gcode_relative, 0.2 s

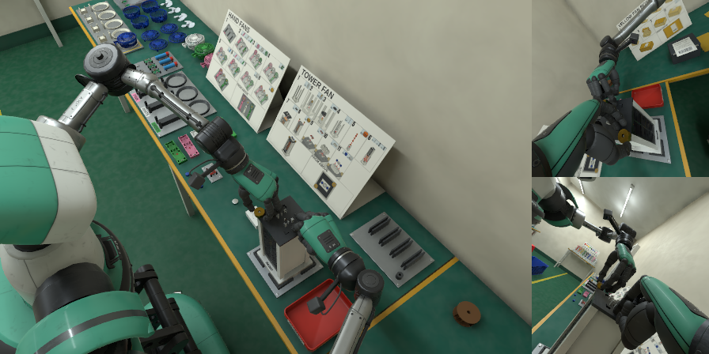R 481 -141 242, 0 72 -70, 0 70 72, 0, tips 21 44 80, 18 45 124, 6 43 75, -10 40 66, -22 39 59. L 435 -60 255, 0 0 -100, -49 87 0, 28, tips 15 -25 124, 24 -68 125, 6 -68 125, -10 -41 65, -22 -39 59. Base. Camera 214 -474 985, 31 53 -79, 84 -55 -4

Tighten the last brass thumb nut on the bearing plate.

T2 G91 G1 X2.6 Y0.6 Z0.8 A-0.2 B0.2 C20.0 S28.2
